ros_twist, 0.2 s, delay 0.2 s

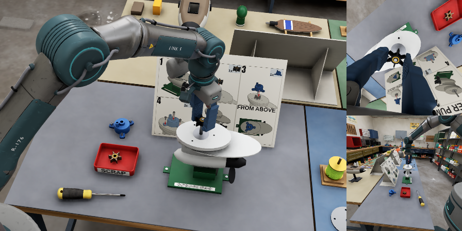R 634 -259 255, 0 -1 -100, 46 89 -1, 37. Base. Camera -182 -582 1192, 61 30 -73, 47 -88 3

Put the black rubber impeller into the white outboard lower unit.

twist: {linear: {x: 0.001, y: 0.000, z: -0.071}, angular: {x: 0.00, y: 0.00, z: 0.00}}
gripper: {position: 0.035}
cmd_vel: {linear: {x: 0.000, y: 0.000}, angular: {z: 0.00}}
